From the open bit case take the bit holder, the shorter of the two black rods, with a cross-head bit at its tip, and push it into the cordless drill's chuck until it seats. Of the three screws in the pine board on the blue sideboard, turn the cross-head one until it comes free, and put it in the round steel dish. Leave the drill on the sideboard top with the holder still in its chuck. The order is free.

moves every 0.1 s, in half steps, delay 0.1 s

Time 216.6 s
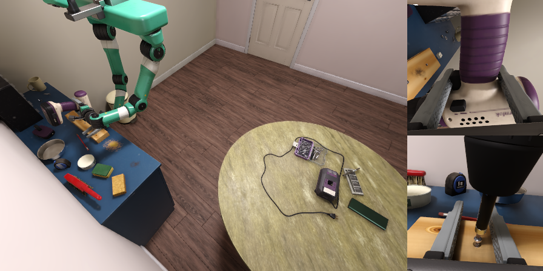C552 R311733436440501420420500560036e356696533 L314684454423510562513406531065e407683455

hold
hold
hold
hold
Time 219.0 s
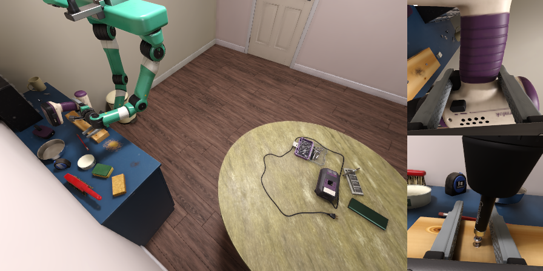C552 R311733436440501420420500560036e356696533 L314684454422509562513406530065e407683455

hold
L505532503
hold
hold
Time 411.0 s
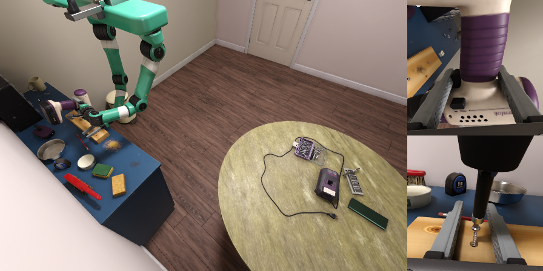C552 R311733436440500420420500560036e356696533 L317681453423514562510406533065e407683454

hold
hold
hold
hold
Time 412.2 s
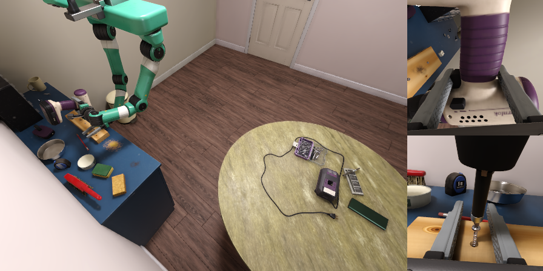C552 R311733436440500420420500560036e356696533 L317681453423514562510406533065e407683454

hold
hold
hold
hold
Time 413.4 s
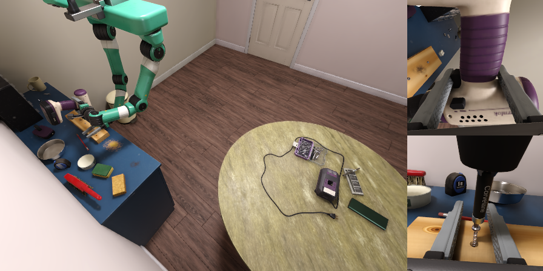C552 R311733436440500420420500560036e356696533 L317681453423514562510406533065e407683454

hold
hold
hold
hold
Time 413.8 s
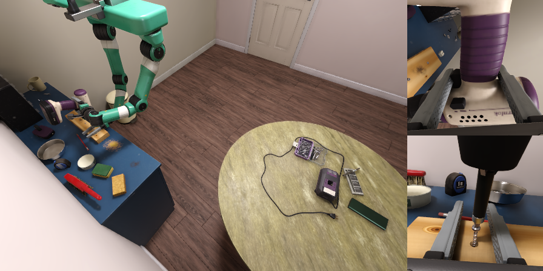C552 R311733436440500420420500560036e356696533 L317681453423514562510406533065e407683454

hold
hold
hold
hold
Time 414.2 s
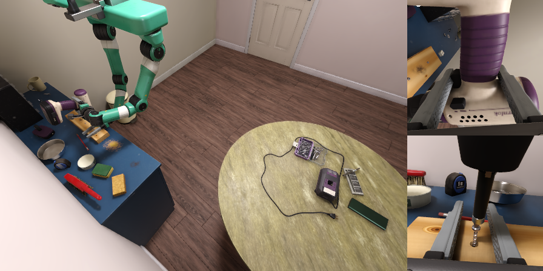C552 R311733436440500420420500560036e356696533 L317681453423514562510406533065e407683454

hold
hold
hold
hold
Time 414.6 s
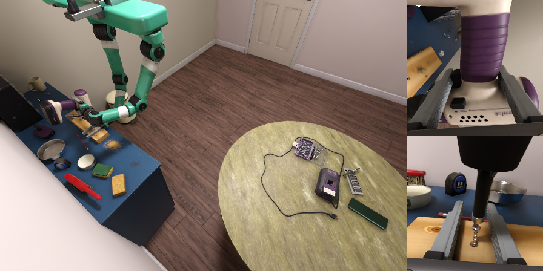C552 R311733436440500420420500560036e356696533 L317681453423514562510406533065e407683454

hold
hold
hold
hold
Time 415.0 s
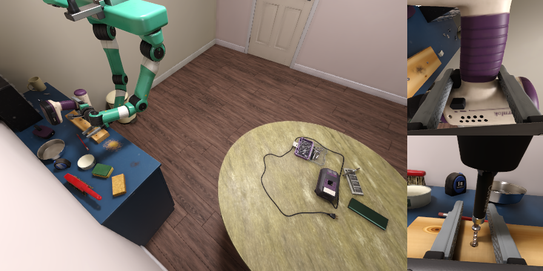C552 R311733436440500420420500560036e356696533 L317681453423513562510406533065e407683454

hold
hold
hold
hold
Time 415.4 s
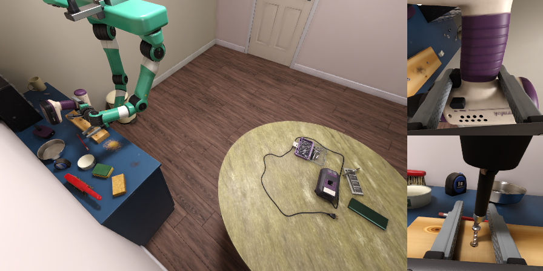C552 R311733436440500420420500560036e356696533 L317681453423514562510406533065e407683454

hold
hold
L503500500500500500500
hold
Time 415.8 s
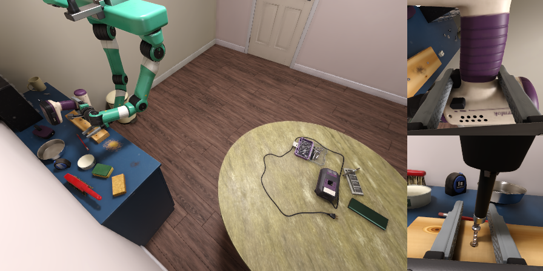C552 R311733436440500420420500560036e356696533 L317681453423514562510406533065e407683454

hold
L501504502
hold
hold
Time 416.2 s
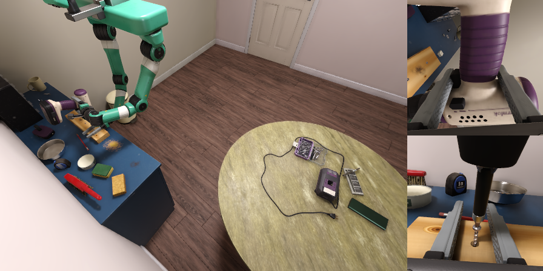C552 R311733436440500420420500560036e356696533 L317681453423513562510406533064e407683454

hold
hold
L500500500500500500500
hold
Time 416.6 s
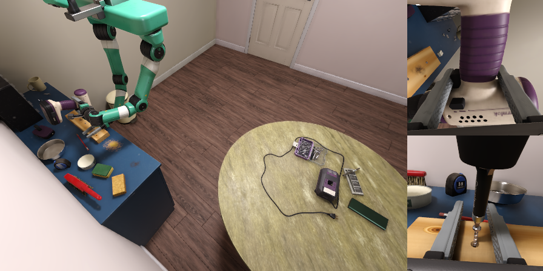C552 R311733436440500420420500560036e356696532 L317680453423513562510406533064e407683454

hold
hold
L500500500498500501516
L501514502498500497500
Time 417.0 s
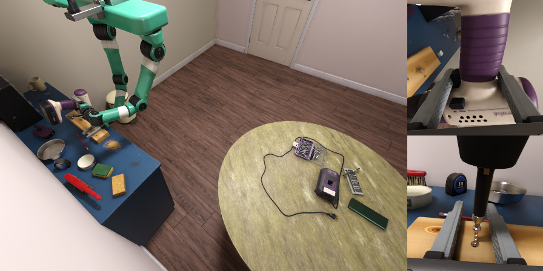C552 R311733436440500420420500560036e356696533 L317680453423513562510406532064e407683454

L503532500495498497500
L504534502493498495500
L503526500
L503524500
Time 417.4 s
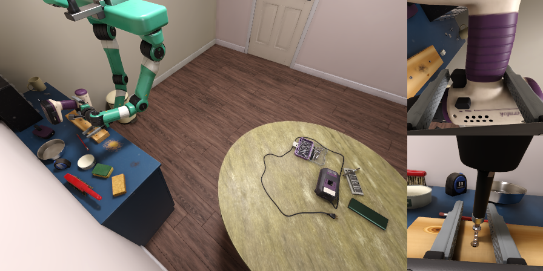C552 R311733436440500420420500560036e356695532 L317683453423515562509406534080e408683455

L501526502
L502528499
hold
L503530500498500497500
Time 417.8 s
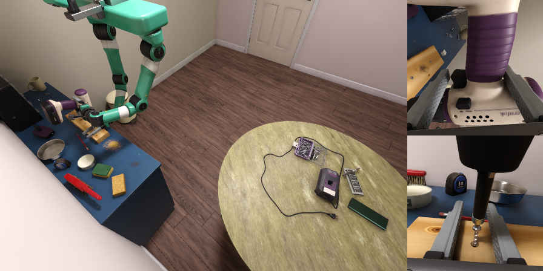C552 R311733436440501420420500560036e356695533 L317683452423515562509406534080e408683455

hold
hold
hold
R500500500498500501478
hold
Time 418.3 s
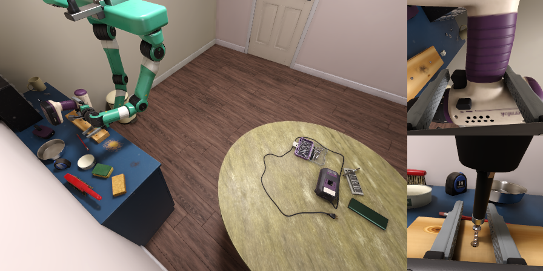C552 R311733436440501420420500560036e356696533 L317683452423514562509406533080e407683454

hold
hold
hold
hold
R500498500497500500494
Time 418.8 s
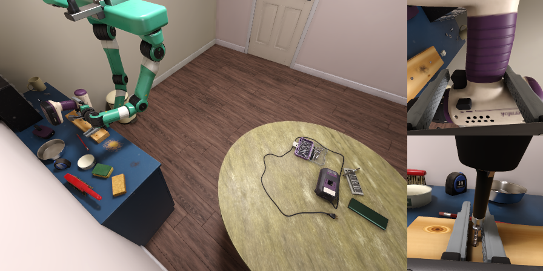C552 R311733436440501420420500560014e356696533 L317683452423514562509406533080e407683454

hold
hold
hold
hold
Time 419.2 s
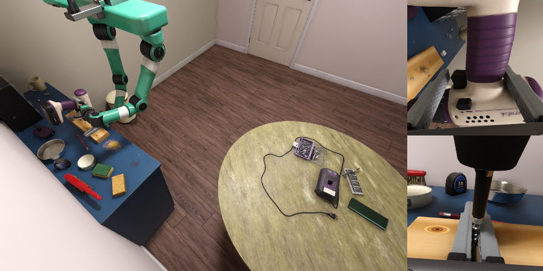C552 R311733436440500420420500560006e356696533 L317683452423514562509406534080e407683454

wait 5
R500500500500500500503
R500500500500500500503
R500500500500500500503
hold
hold
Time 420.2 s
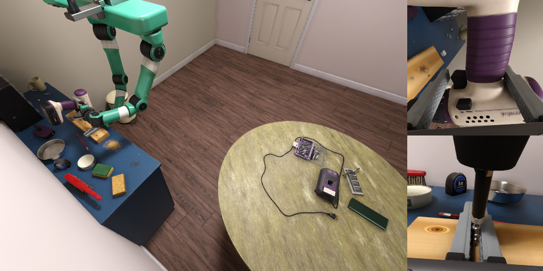C552 R311733436440500420420500560008e356696533 L317683452423514562509406534080e407683454

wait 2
R500498500500500500503
R500498500500500500503
R500498500500500500494
hold
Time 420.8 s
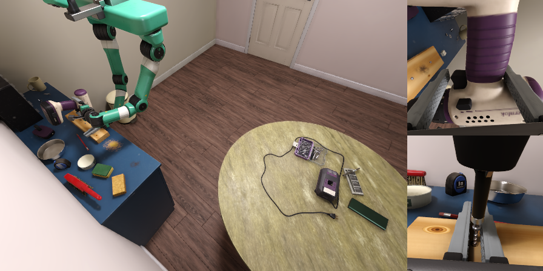C552 R311733436440500420420500560011e356696533 L317683452423514562509406534080e407683454

hold
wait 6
L504528505496500495492
L504526505496500495486
L503524508
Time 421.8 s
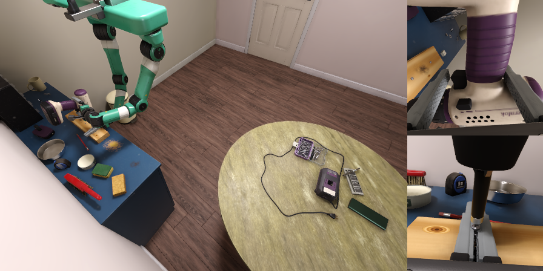C552 R311733436440500420420500560002e356696533 L317683452423514562509406534080e407683454

L505526506498500494475
L505526509
hold
hold
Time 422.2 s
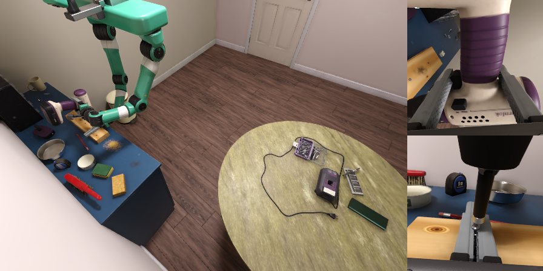C552 R311733436440500420420500560002e356696533 L317681452423514562510406533066e407683454

hold
hold
hold
hold
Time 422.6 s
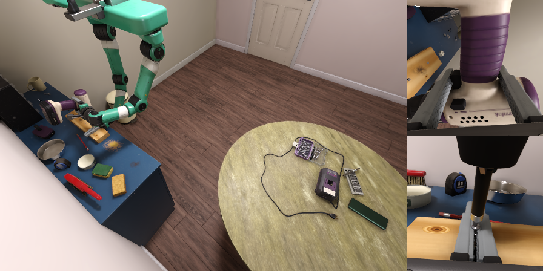C552 R311733436440500420420500560002e356696533 L317681452423514562510406533066e407683454

hold
hold
R502500499500500500500
hold
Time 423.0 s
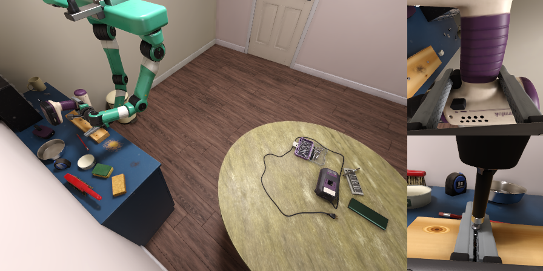C552 R311733436440500420420500560002e356696533 L317681453423514562510406533065e407683454

hold
hold
hold
hold
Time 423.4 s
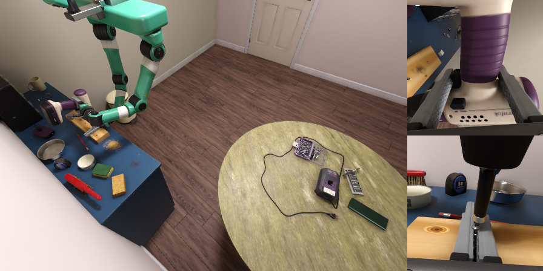C552 R311733436440500420420500560003e356696533 L317681453423514562510406533066e407683454

hold
hold
hold
hold
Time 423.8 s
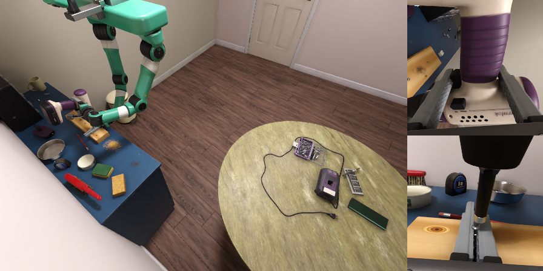C552 R311733436440500420420500560003e356696533 L317681452423514562510406533066e407683454

hold
hold
L505534503
hold
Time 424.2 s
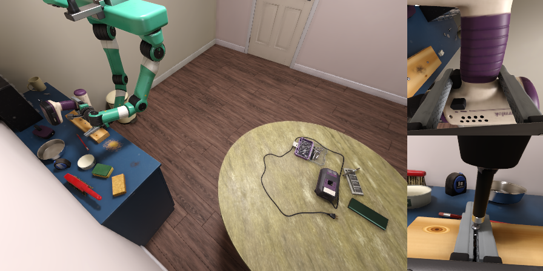C552 R311733436440500420420500560003e356696533 L317681453423514562510406533065e407683454

hold
hold
hold
L504534505495498494500
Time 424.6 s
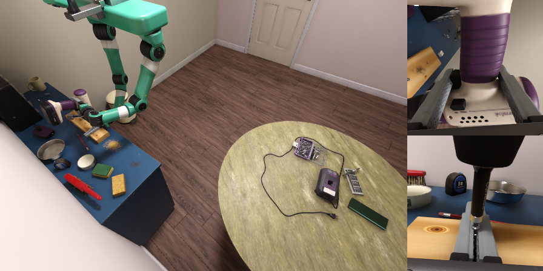C552 R311733436440500420420500560003e356696533 L317681452423513562510406533065e407683454

hold
hold
hold
hold
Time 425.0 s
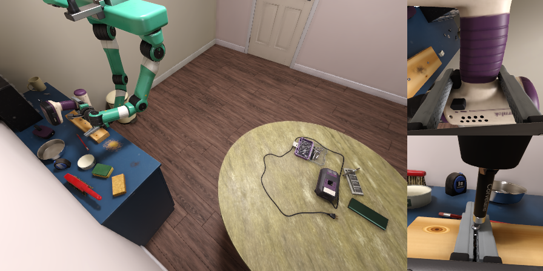C552 R311734436440501420420500560003e356696533 L317682453423514562509406533065e407683454

hold
hold
L500502497
R499496498502500499497
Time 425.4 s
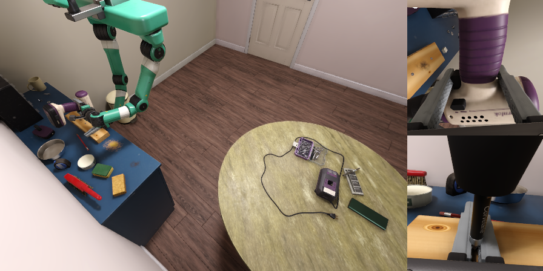C552 R312734436440499420420500560006e355696532 L317685453423516562506406533064e408684455

R499498498502500499504
hold
R495500497 L499502498
hold
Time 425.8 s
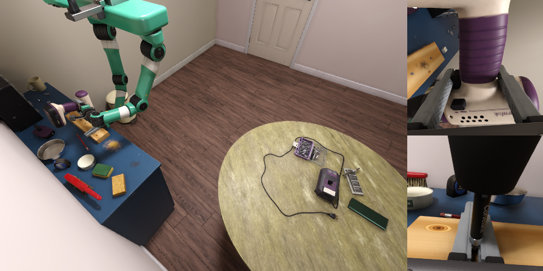C552 R312733436440498420420500560005e355695531 L317684453423516562506406532064e408684455

hold
hold
hold
hold
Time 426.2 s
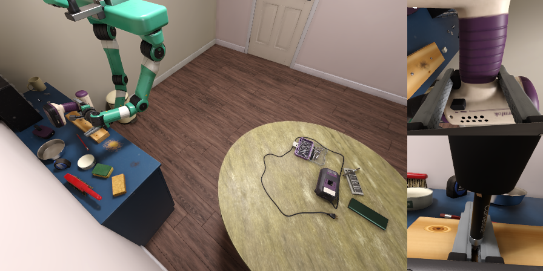C552 R312733436440497420420500560005e355695531 L317684453423516562506406533064e408684455

hold
hold
hold
hold
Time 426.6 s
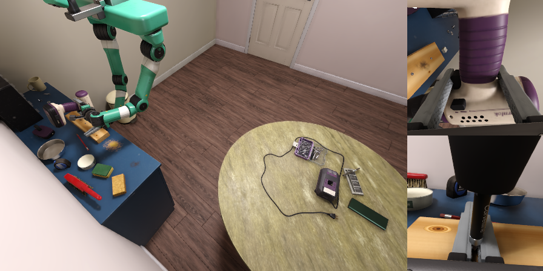C552 R312733436440497420420500560005e355695531 L317684453423516562506406533064e408684455

hold
hold
hold
hold
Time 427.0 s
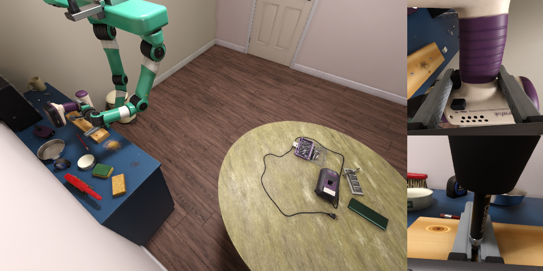C552 R312733436440497420420500560005e355695531 L317684453423516562506406533064e408684455

hold
hold
hold
hold
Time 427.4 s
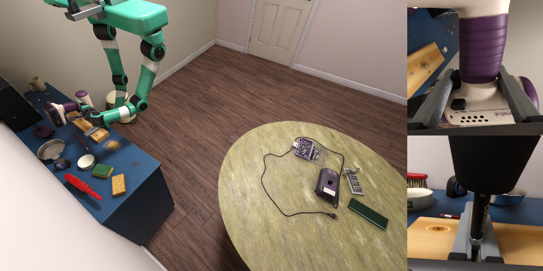C552 R312733436440497420420500560005e355695531 L317684453423516562506406533064e408684455

hold
hold
hold
hold
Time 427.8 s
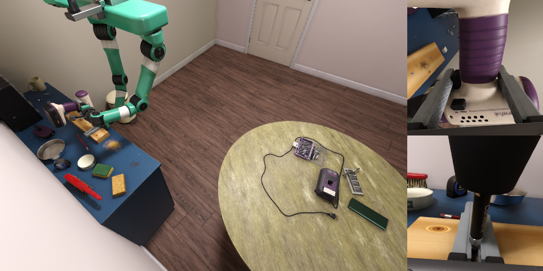C552 R312733436440497420420500560005e355695531 L317684453423516562506406533064e408684455

hold
hold
hold
hold
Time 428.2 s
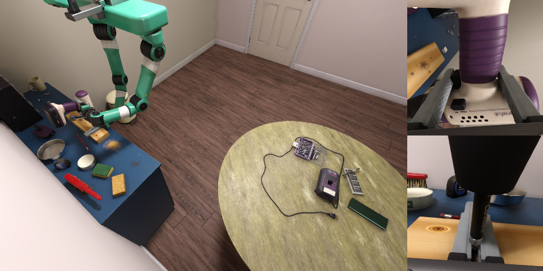C552 R312733436440497420420500560005e355695531 L317684453423516562506406533064e408684455

hold
hold
hold
hold
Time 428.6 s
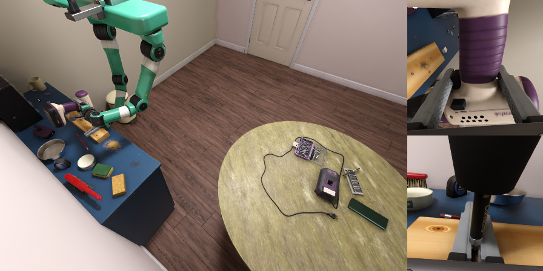C552 R312733436440497420420500560005e355695531 L317684453423516562506406533064e408684455

R496502498
hold
hold
hold
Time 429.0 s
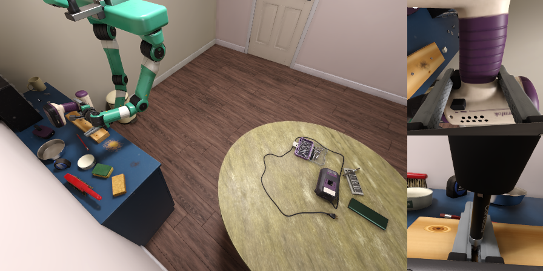C552 R312733436440497420420500560005e355695531 L317684453423516562506406533064e408684455

hold
hold
hold
hold
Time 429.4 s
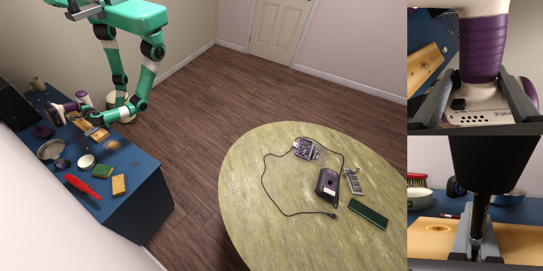C552 R312733436440497420420500560005e355695531 L317684453423516562506406533064e408684455

hold
hold
hold
hold
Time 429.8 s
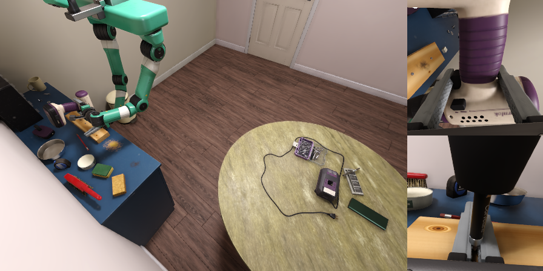C552 R312733436440497420420500560005e355695531 L317684453423516562506406533064e408684455

hold
hold
hold
hold
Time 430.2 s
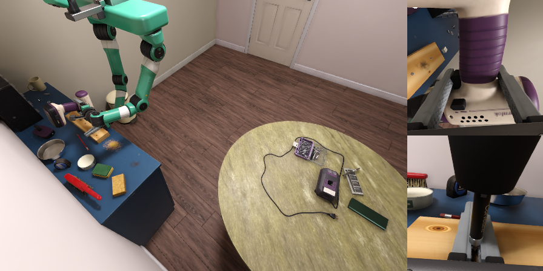C552 R312733436440497420420500560005e355695531 L317684453423516562506406533064e408684455

hold
hold
hold
hold
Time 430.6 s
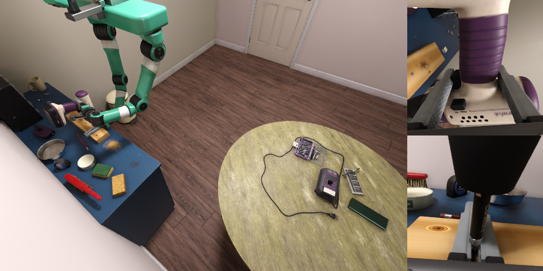C552 R312733436440497420420500560005e355695531 L317684453423516562506406533064e408684455

hold
hold
hold
hold
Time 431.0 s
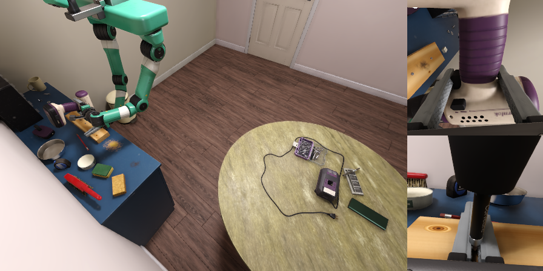C552 R312733436440497420420500560005e355695531 L317684453423516562506406533064e408684455

hold
hold
hold
hold
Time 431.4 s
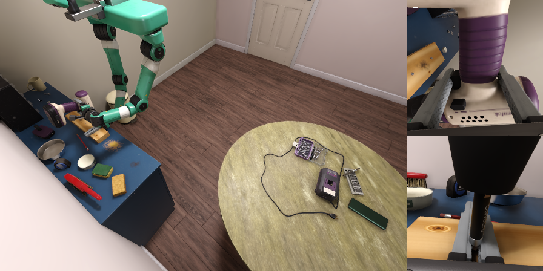C552 R312733436440497420420500560005e355695531 L317684453423516562506406533064e408684455

hold
hold
hold
hold
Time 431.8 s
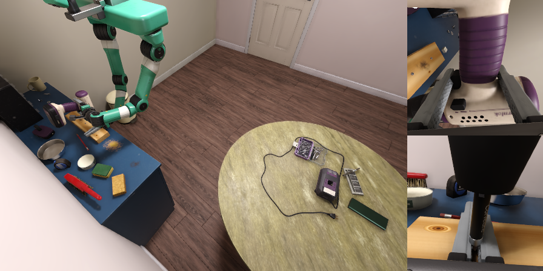C552 R312733436440497420420500560005e355695531 L317684453423516562506406533064e408684455

hold
hold
hold
hold
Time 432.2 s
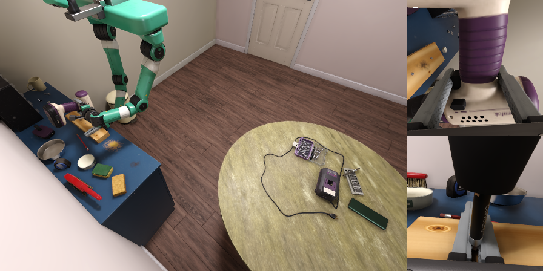C552 R312733436440497420420500560005e355695531 L317684453423516562506406533064e408684455

hold
hold
hold
hold
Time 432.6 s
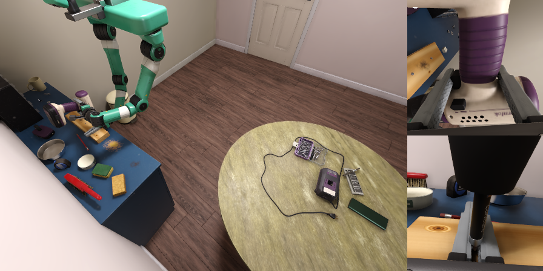C552 R312733436440497420420500560005e355695531 L317684453423516562506406533064e408684455

hold
hold
hold
hold
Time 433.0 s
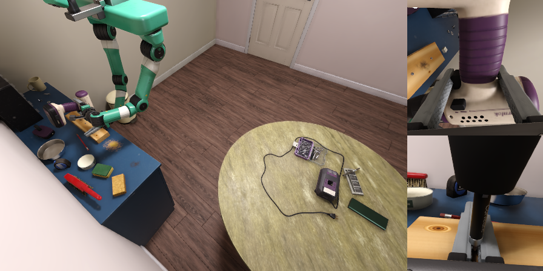C552 R312733436440497420420500560005e355695531 L317684453423516562506406533064e408684455

hold
hold
hold
hold
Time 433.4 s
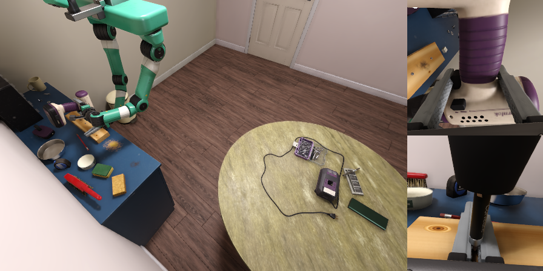C552 R312733436440497420420500560005e355695531 L317685453423516562506406533064e408684455

hold
hold
hold
hold
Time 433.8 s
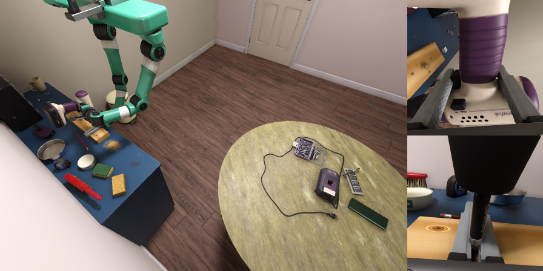C552 R312733436440497420420500560005e355695531 L317684453423516562506406533064e408684455

hold
hold
hold
hold
